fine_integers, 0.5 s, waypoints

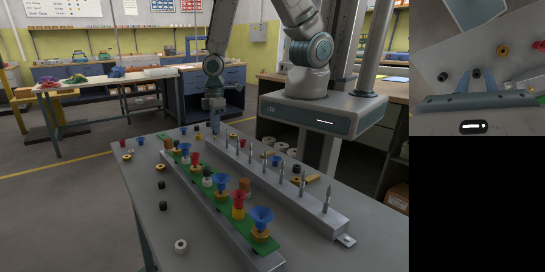R 369 -165 24, 0 0 -100, 44 90 0, 34. Base. Camera 887 412 326, -58 -72 -40, -77 64 -4
36940,-16452,2359,-7068,-30581,-4,3364,0,0,0

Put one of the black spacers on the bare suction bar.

36947,-16453,1700,-7076,-30598,-6,1564,-23,0,-2
